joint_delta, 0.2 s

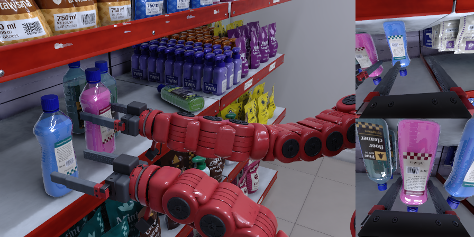R joints -23 23 -15 8 -91 -14 74, 810 241 147, 100 9 4, -9 100 0, 68. L joints 27 8 21 29 51 -14 2, 695 423 123, 99 11 -1, -11 99 0, 80. Torso joints 591. Camera 237 811 467, 47 -79 -40, -86 -52 0

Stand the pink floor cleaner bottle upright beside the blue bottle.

R479496515500487503525490 L500500500500500500500501
